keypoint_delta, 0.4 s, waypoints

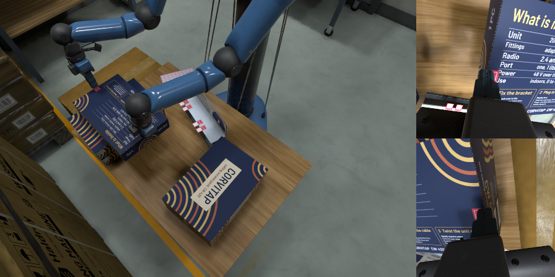R -488 831 748, 15 97 -17, -69 22 69, 0. L -244 832 501, -15 98 15, -68 -21 70, 0. Base. Camera 1694, -1 86 50, 100 1 0

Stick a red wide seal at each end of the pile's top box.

R500500500513496487487505512 L500501499489495514511503490 B500500500
